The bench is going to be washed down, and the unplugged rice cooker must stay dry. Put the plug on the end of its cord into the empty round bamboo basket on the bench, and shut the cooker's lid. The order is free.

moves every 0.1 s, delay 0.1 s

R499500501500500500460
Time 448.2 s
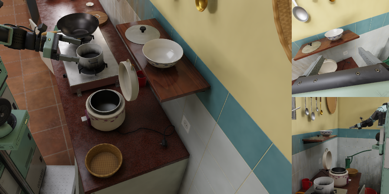C546 R443658461595529513514499401110e359591390

R501503504502501501460
R504507509505502502460
R509514516509503504500
R513522523513505507500
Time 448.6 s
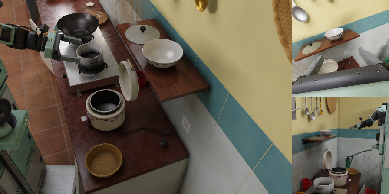C546 R445660463594531513512505401110e361591395

R515527529516506509500
R516529531518507509500
R517529532519506509500
R517530532519506509460
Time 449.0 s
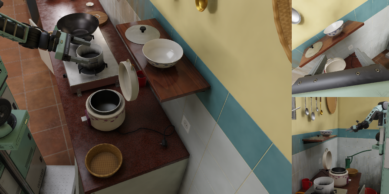C546 R452671474592538513502528404070e369590412

R517530532519506509460
R516530532518507509471
R517529532519507509500
R516529531518507509500
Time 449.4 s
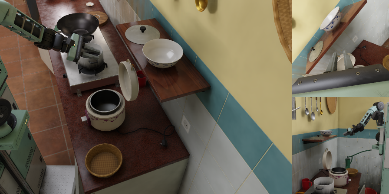C546 R459683486588544515489551414019e377594429

R516529531519506509500
R516529532519506509500
R517529532519506509500
R516528532518506510500
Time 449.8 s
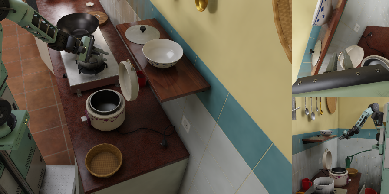C546 R467694498585550519475568431019e386600441

R516529532518507510500
R516528532519507509500
R517529532519507509500e522523526
R516528532519506509500
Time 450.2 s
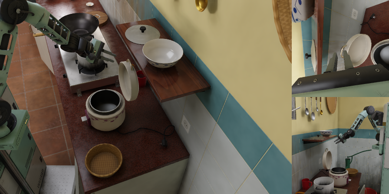C546 R474705510581554524461579453019e395608451

R515526530517506508500
R513523527515505507500
R510517521512504506500
R507512515509503504500
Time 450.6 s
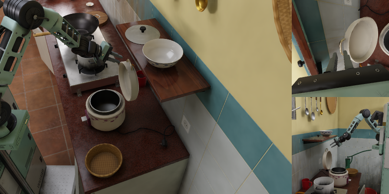C546 R480715520577556530451583473019e404617458

R504506508506502503500
R501504505
R500501502
R499500501
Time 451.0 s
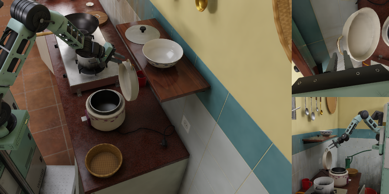C546 R481717523577556531448583478019e406619458

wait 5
R498499499
hold
R498498499501500500500
R499499500
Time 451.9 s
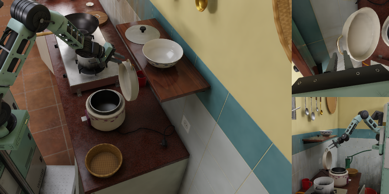C546 R481717523577556531448583478019e406619458

hold
R501500501
R508503503
R515507506
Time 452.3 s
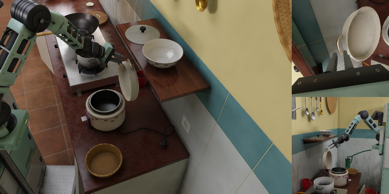C546 R482717523577556532448583479019e407619459

R520511507
R520511509
R517510508
R514509507
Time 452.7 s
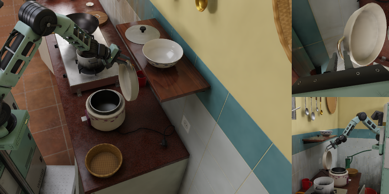C546 R489721526577556532448583479019e410624461

R509506504
R505504502
R502501501
hold
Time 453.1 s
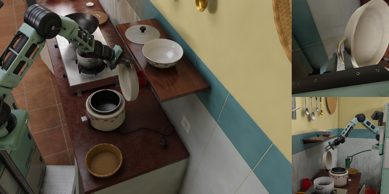C546 R493724527577556532448583479019e413628463

hold
R498499500500500500480
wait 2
R499499500
hold
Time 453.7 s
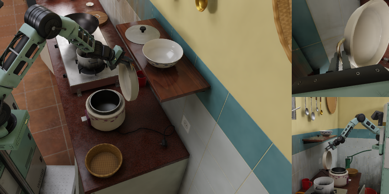C546 R493724527576556532448583479009e414628463

hold
R497497499
R490496496
R480496491499500501500
R466497485498500503500
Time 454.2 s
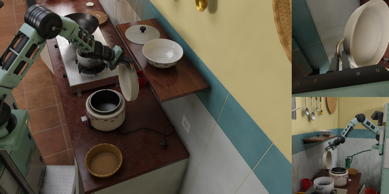C546 R492724527577556532448583479009e413628462

R456499480498500504500
R447503476498500505500
R444508475497500506500e479480493
R443514475497500507500e480485496
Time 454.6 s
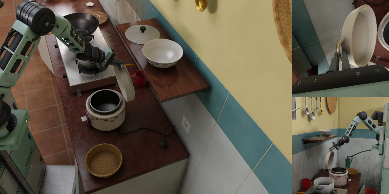C546 R475725520575559531445581478010e406619459

R444518475497500507500
R445524476497500507500
R447529477497500507500
R449536478497500507500
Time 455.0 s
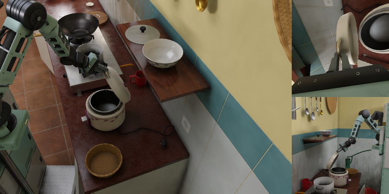C546 R458730512571564529441577476010e402617459

R452540480497499507500
R456545482497499507500
R460549483497499507500
R465553486e505536531
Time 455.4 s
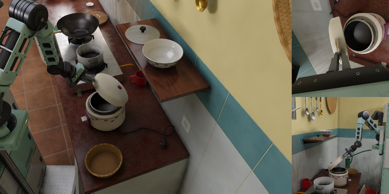C546 R438746504567569527436572474010e403625467

R469556487498500505500
R474557489497500504500
R479556491497500504500
R485549494
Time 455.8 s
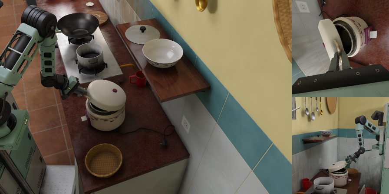C546 R427767500564572526433569473010e406643479

R490541496
R493530497
R496523498
R497517499
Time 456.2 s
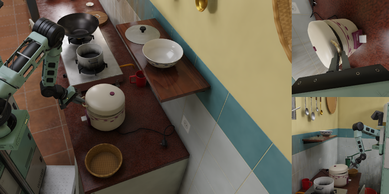C546 R424780499563573526432568473010e407655484

R498515499e500512504
R499513500e498510504
R499513500e500509503
hold
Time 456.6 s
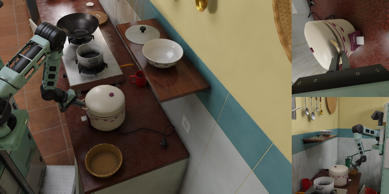C546 R424785499564572526433569473009e407661486

hold
hold
hold
R499503500
R498501500498500502510
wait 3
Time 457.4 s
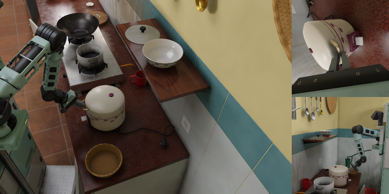C546 R424787499563573526432568473009e407661487

hold
R500499499
R499497498500500501500
R494491496
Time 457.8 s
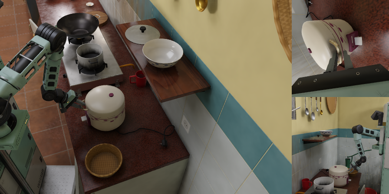C546 R423787499562574525431567472019e407661486

R490484492499499500500
R496481481496495500500
R508483468492491501500
R525492459489487502500
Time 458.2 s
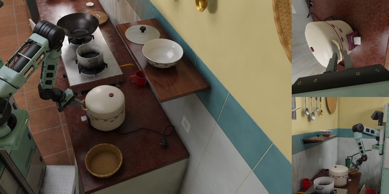C546 R421782496561575525432566469019e406656485

R536500458487485501500
R545506460487484500500e532497479
R548509463487484499500
R548509469488486499500
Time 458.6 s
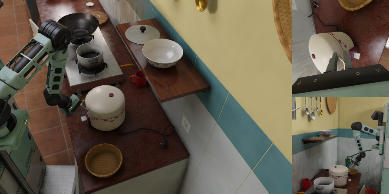C546 R435782478555580524440557445019e419652475

R547510474489487498540e542502467
R548510479490488497540e560506444
R553512479490487496540e572511422
R557513482490487496540e564514418
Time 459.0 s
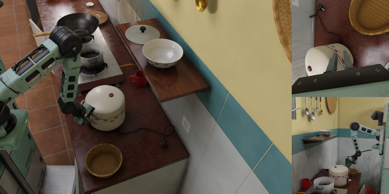C546 R453786468552582521452549427019e439654455

R559513484490486495533e549517426
R559514488491487495500e536520437
R560515490492487494500e528523445
R560516492492487494500e521525455
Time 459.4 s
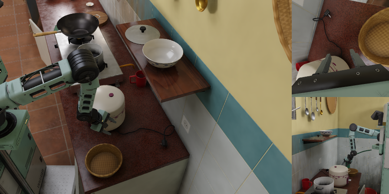C546 R475791461553582520468541414061e454662430

R559516494492488494500e516526464
R559516497493488494500e513529470
R559516499494489493500e511533473
R559516499494489493500e508533479
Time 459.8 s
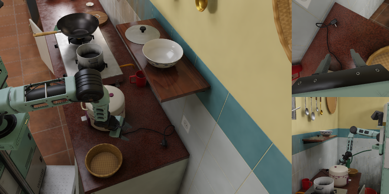C546 R499798458556580520486533407061e459672417

R558516501494489493500e506537485
R557515502494489493500e504537489
R551515504496490493500
R542512504497493494500e500533498
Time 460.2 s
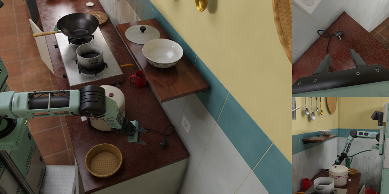C546 R521804457560577522501526404061e460686412

R529509504498495496500e499525501
R517504504498497497500e499516501
Re499506500
hold
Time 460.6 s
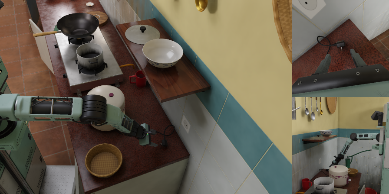C546 R532808457562575523509523403061e460693413

hold
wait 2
R499499501
R499499502
hold
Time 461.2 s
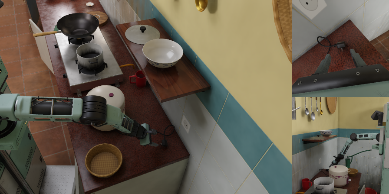C546 R532808458562575523509523403061e460693413

hold
hold
R504505502500502500500
R510512504500503500500e497520508
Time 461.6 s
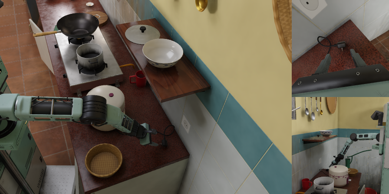C546 R533808458563575523508523403061e460694414

R515520507500505500500
R517523506500505500500
R517522507
R516519505
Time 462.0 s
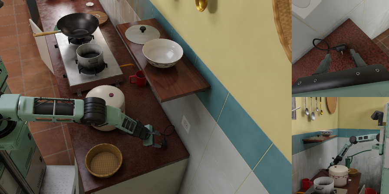C546 R539817460563575520503523403061e457706421

R513514504
R509511504
R507508503
R504505503
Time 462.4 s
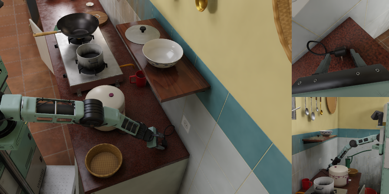C546 R544822462563575520503523403061e453716427

R502502501
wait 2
R499499500500500500460
R499499500500500500460
R499499500500500500460
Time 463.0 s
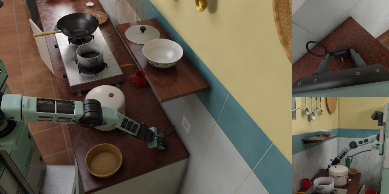C546 R545822462563575520503523403062e452718429

hold
R499499500500500500460
R499499500500500500490
R499497500500500499490
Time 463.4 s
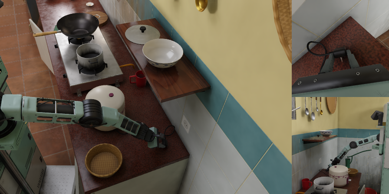C546 R545823462563575520503523403039e452718428

R498489499500500500490
R497477499
R494465498
R490458496
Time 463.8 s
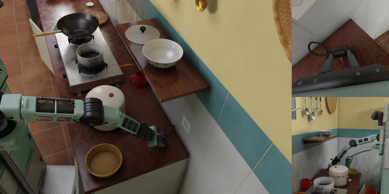C546 R544816462563575520503523403039e455708425

R488461495
R489471496
R493485498
hold
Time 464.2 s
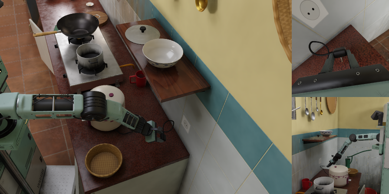C546 R540804460563575520503523403039e459694419

hold
R499499500
hold
R494497498500501499500
R487494495500503499500
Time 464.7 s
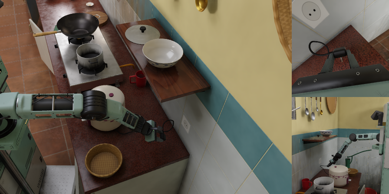C546 R539804460563575519503523403039e459693419

R475490489500505500500
R463487484501507501500
R453486479501508501500
R448487478500509501500
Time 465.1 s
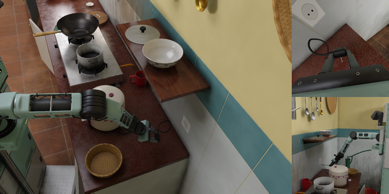C546 R529801456565575515496524403039e460687415

R446489477500510501500
R444491476500510501500
R444494475500510501500
R444495476500510501500
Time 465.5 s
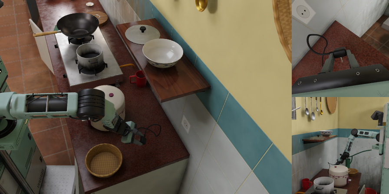C546 R506797447565576506482524405039e460677406

R444496476500510501500
R444497476500510501500
R445499476500510501500
R444500476500511502500
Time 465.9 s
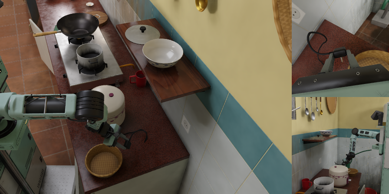C546 R484796438564577498469524408039e460676402

R448505477500510501500
R452512480500508501500e502525494
R460523483500507501500
R469531487500505501500
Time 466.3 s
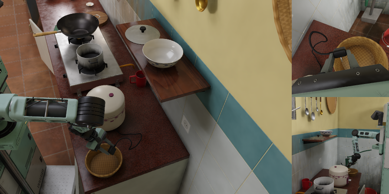C546 R468799431563577492459524412039e460681401

R479538491500504500500
R487537496
R494532498
R497525500e497524501
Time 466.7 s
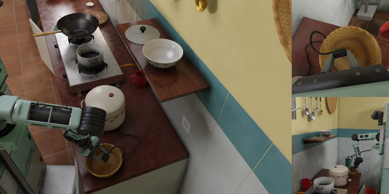C546 R461813429562578488455523414039e460697401

R499519500e497519500
R499514500e498513501
R499508500500500500522e498509500
R499504501
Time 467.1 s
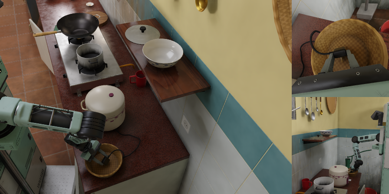C546 R460821428562578488455523414039e458705402

hold
hold
hold
hold
hold
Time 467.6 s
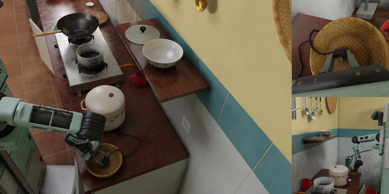C546 R461821429562578488455523414039e458705402

hold
hold
hold
R496495500
